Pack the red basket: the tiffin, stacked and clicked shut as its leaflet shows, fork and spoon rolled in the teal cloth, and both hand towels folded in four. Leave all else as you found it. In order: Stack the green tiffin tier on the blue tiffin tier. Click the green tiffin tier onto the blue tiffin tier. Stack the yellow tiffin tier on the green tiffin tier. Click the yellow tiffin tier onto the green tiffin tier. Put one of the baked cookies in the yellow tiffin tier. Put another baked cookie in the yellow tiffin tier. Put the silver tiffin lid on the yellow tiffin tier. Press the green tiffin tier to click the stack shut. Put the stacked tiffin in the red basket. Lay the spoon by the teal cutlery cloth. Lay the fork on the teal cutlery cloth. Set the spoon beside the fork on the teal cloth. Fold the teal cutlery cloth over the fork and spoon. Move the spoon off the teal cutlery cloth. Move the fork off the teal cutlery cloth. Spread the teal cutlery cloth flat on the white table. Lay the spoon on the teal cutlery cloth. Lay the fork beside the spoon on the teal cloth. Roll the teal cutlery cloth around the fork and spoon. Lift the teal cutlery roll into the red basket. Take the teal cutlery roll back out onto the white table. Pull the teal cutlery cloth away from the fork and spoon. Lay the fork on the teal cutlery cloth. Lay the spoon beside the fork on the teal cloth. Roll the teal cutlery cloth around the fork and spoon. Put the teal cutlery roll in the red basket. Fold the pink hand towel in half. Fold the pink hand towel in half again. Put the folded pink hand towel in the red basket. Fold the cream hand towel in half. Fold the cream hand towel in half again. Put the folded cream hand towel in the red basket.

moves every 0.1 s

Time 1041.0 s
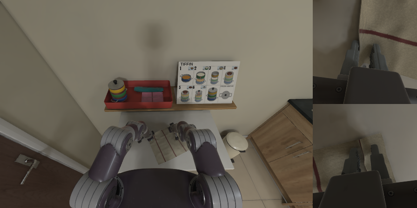C548 R537747396495585553591481538022e543641325 L489746373510594534545526414022e474631322 E500548

hold
hold
hold
R500499499500500501500 L499499500500499501500
R499493498500501502500e502495500 L497500504499499501500
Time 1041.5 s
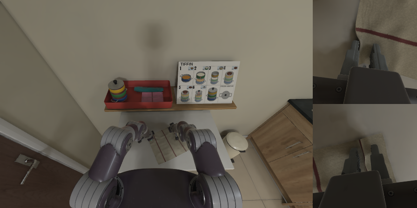C548 R537747396495585553591481538022e544641325 L489746373510594534545526414022e474631322 E500548

R500485496499502503503e501485502 L495501508499500501503
R500480494498504503500e500476504 L492502511499500501500
R499479491497505503500e499474503 L491501513499500502500
R496482484494508504500 L492499513
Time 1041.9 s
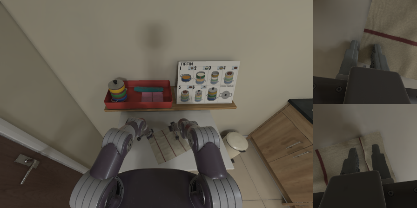C548 R537739393494586551593486534025e544632325 L486747378508595532545525414025e473631329 E500548

R494486477492511506500 L494497512
R492490470491514507500 L495496510501501501500
R490493466490514507500 L495495508
R489495465491514507500 L496494504
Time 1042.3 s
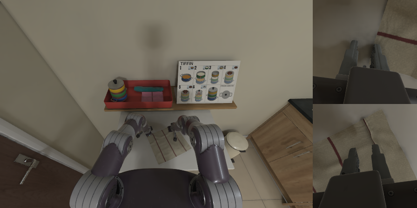C548 R534734382495591541598498517025e542621325 L484745383506595532544526414025e472629333 E500548

R489497467492515507500 L497494500499501500500
R492499477494511504500 L498496498
hold
hold
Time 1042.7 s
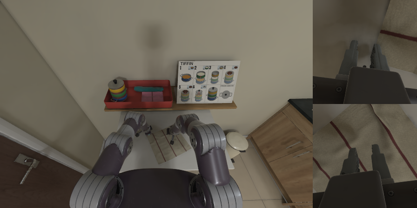C548 R532734374495593535600505503025e540617325 L483744383507595531543526413025e472628335 E500548

hold
R499499499500500500500
hold
R498498495499502501500e498497504 L499497497
